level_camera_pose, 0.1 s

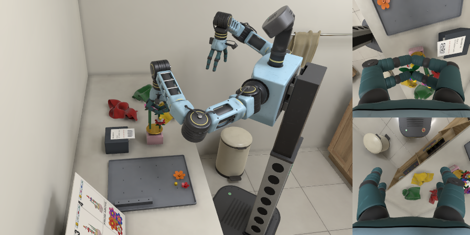R 243 666 1387, 0 100 0, -53 0 -85, 112, tips 19 -66 131, 19 66 131, -19 66 131, -19 -66 131. L -32 779 1088, 1 100 0, -100 1 9, 0, tips 19 6 108, 19 -6 107, -19 -8 108, -19 9 109. Base. Camera 1855, 3 59 81, 100 -6 0
R561667597500600500447500415112t500500500i500500500m500500500r500500500 L492695522501600500400501509000t500500500i500500500m500500500r500500500 B500500500

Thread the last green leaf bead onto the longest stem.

L485689529501600500401501511000t500497498i500504497m500506496r500494496
